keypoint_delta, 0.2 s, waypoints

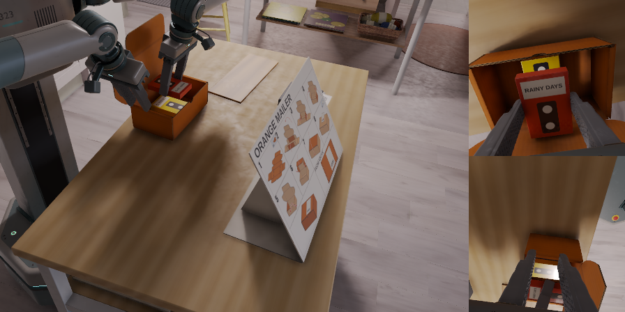R -206 604 861, 18 90 40, -91 0 41, 34. L -148 660 1038, -22 97 10, -42 0 -91, 68. Base. Camera 768, 4 67 74, 100 -6 0

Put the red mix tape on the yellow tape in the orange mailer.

R500500500 L500513500508500516493500483 B500500500
